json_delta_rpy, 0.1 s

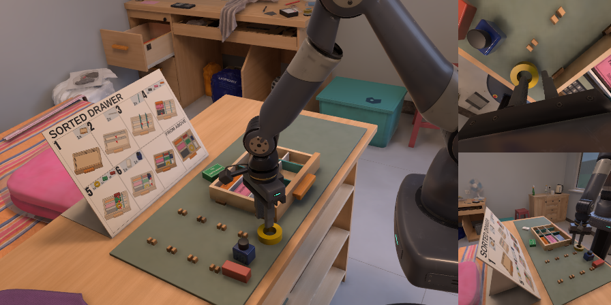R 462 20 50, 0 -1 -100, 68 -73 0, 28. Base. Camera 284 801 741, 26 -81 -53, -96 -26 -7

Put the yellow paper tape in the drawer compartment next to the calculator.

{"arm": {"position": {"x": 0.2, "y": -0.5, "z": -6.3}}}
